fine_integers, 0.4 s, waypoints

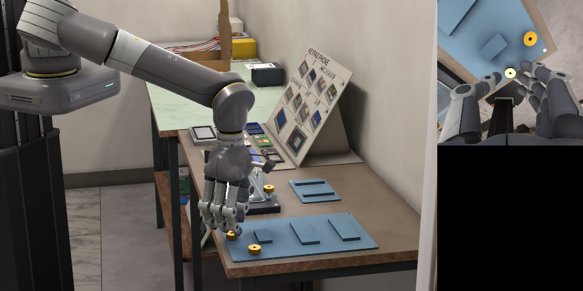R 622 -76 857, 0 0 -100, -4 -100 0, 35, tips 0 -30 176, 30 28 178, 0 28 178, -30 28 178. Camera 1349 -1352 1523, -48 81 -32, 86 50 -2
62244,-7616,85675,-31384,687,24,3490,0,-3001,17572,3034,2797,17806,0,2819,17819,-3034,2799,17788

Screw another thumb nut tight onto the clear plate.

62073,-7732,82830,-31390,717,8,3533,0,-3054,17501,3034,2742,17795,0,2807,17824,-3034,2742,17777
